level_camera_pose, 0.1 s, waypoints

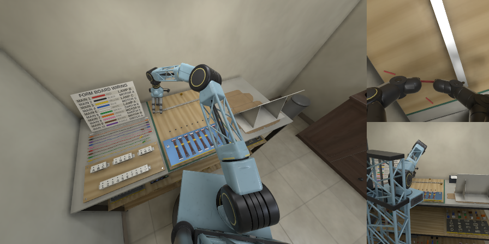R -210 779 784, -1 100 0, -5 0 -100, 19, tips 0 -23 157, 30 116 164, 0 19 160, -30 116 164. Base. Head 7 54. Camera 828, 0 81 59, 100 0 0
R447695446499600500495500400019t500500500i500500500m500500500r500500500 B500500500 E500500

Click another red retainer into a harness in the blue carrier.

R454694434499600500449500414018t500501500i500499501m500499499r500500499 E496497
